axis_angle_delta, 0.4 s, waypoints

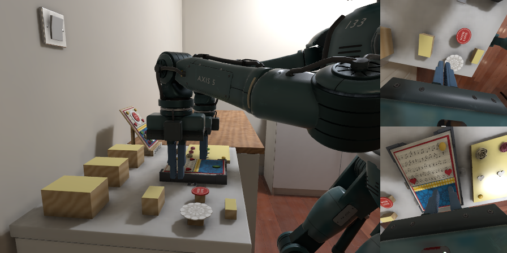R 472 -35 58, 1 0 -100, -3 -100 0, 23. L 510 223 97, 0 0 -100, -100 1 0, 5. Base. Camera 426 710 291, 11 -97 -19, -99 -12 0

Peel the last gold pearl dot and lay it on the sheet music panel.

right position: -6.0 -9.5 -1.3; rotation: 0.01 0.75 0.67 0.7
left position: 0.0 0.0 0.0; rotation: 0.82 0.41 0.39 0.1; gripper: 0.7
base: 0.0 0.0 0.0
